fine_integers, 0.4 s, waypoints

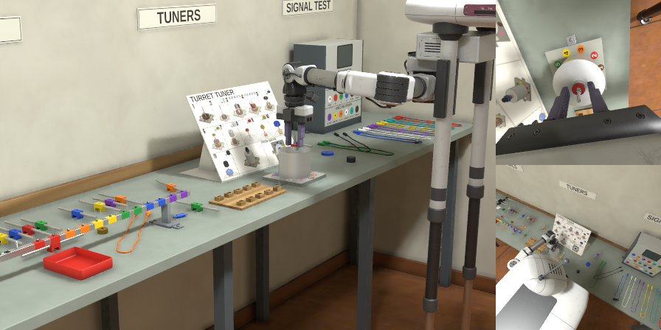R 548 304 120, 0 0 -100, -100 0 0, 35. Base. Camera -793 2336 659, 58 -78 -24, -80 -60 -1
54807,30355,12004,22193,-22212,64,3489,0,0,0

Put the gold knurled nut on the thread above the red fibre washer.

54806,30357,17588,22191,-22210,57,3489,-5,10,-1
